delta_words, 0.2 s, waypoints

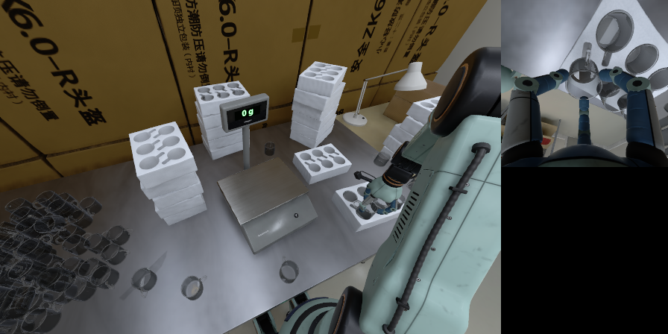R 449 610 370, 0 100 0, 92 0 40, 52, tips 0 -35 146, 29 16 146, -30 16 146. Base. Head -22 47. Camera 1505, 0 73 68, 100 0 0

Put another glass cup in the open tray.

R down 2 close 14t500499500i501500500m499500500
